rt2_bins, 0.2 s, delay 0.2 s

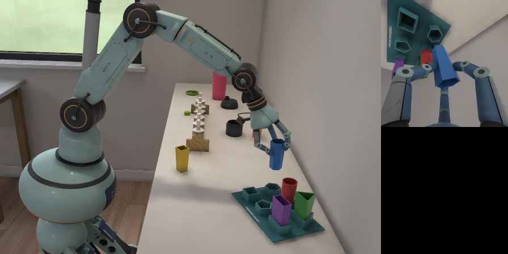R 610 -98 183, 48 -6 -88, 82 39 42, 38, tips 0 -27 146, 24 13 146, -23 13 146. Base. Camera 347 -1156 673, -1 93 -38, 100 3 3

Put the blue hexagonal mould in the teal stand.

0 128 128 105 128 128 128 213 128 128 128 128 128 128 128 128 128 128 128 128
